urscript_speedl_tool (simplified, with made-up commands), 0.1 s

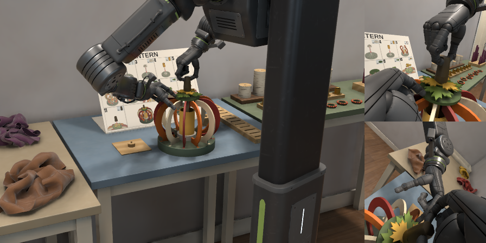R 23 437 1570, 0 100 -1, -89 0 -46, 9, tips 13 25 90, 15 54 91, 5 38 53, -9 36 47, -18 35 43. L -24 487 1516, 79 60 13, 1 20 -98, 51, tips 13 7 104, 12 -77 106, 5 -36 62, -8 -33 56, -18 -33 50. Base. Camera 1472, 0 35 94, 100 -1 0

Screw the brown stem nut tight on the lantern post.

right: speedl(in_tool([0.004, 0.000, 0.005, 0.00, 0.00, 0.30]), a=5)
right: rq_move(255)
right: set_thumb([0.000, 0.000, 0.000])
right: set_index([0.000, 0.000, 0.000])
right: set_middle([0.000, 0.000, 0.000])
right: set_ring([0.000, 0.000, 0.000])
right: set_little([0.000, 0.000, 0.000])
left: speedl(in_tool([0.000, 0.000, 0.000, 0.00, 0.00, 0.00]), a=5)
left: rq_move(101)
left: set_thumb([0.000, 0.000, 0.000])
left: set_index([0.000, 0.000, 0.000])
left: set_middle([0.000, 0.000, 0.000])
left: set_ring([0.000, 0.000, 0.000])
left: set_little([0.000, 0.000, 0.000])
set_base([0.000, 0.000, 0.00])
